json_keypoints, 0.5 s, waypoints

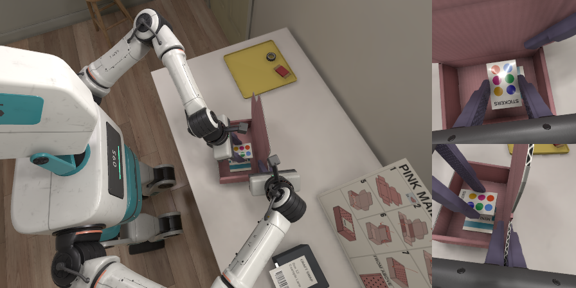R 568 -60 108, 6 61 -79, 99 -10 0, 2. L 507 6 87, 40 -4 -92, -11 -99 0, 52. Base. Camera 401 -265 863, 4 38 -93, 98 -20 -4
{"right": {"points": [560.3, -133.8, 202.6, 556.4, -59.2, 108.0, 578.8, -61.5, 108.0]}, "left": {"points": [459.1, 11.4, 196.4, 503.0, -29.3, 86.4, 511.1, 42.3, 86.7]}, "base": [0.0, 0.0, 0.000]}

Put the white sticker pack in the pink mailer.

{"right": {"points": [560.7, -134.8, 202.3, 558.3, -59.1, 108.7, 578.2, -61.0, 108.8]}, "left": {"points": [463.3, 3.0, 135.4, 506.2, -49.9, 25.8, 516.9, 44.6, 25.7]}, "base": [0.0, 0.1, 0.001]}
